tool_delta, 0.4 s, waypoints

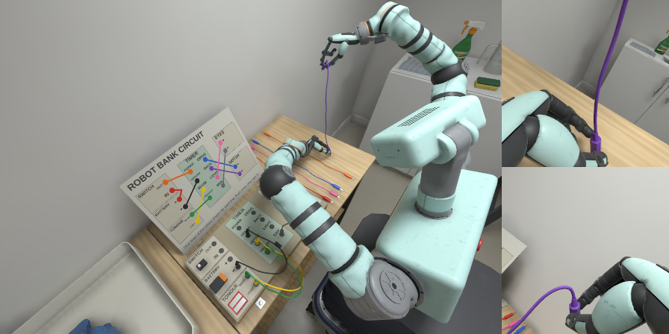R 216 379 746, -47 86 -18, -83 -36 43, 2, tips 13 29 104, 13 49 106, 6 37 55. L 255 695 649, 88 46 -11, 0 -23 -97, 11, tips 13 -23 104, 13 -56 106, 5 -37 62. Base. Camera 1568, -7 77 64, 100 9 0

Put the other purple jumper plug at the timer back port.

R500500500500500500498t501507498i501493498m500500500 L500500501500500500498t500498500i500504499m500500500 B500500500
